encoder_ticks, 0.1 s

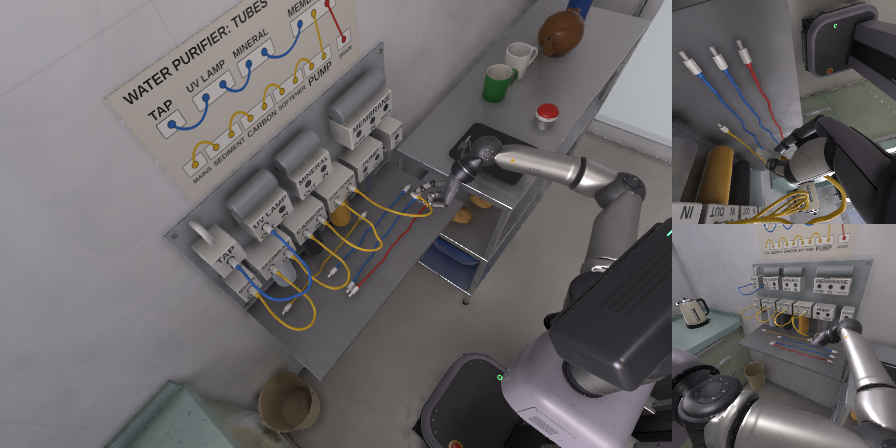R joints 78 82 109 104 123 62 -1, 513 -230 949, 79 57 -22, -47 34 -81, 3, tips 13 28 104, 14 49 105, 6 38 53, -8 35 47. Torso joints 667. Base. Camera 211 270 1786, 43 -31 -85, -75 -65 -15
2935,2984,3294,3235,3452,2750,2041,3,13,28,104,14,49,105,6,38,53,-8,35,47,667,0,0,2048

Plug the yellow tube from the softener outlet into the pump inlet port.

2946,2952,3302,3204,3428,2726,1922,0,14,40,99,15,37,100,6,38,53,-8,35,48,667,0,0,2048
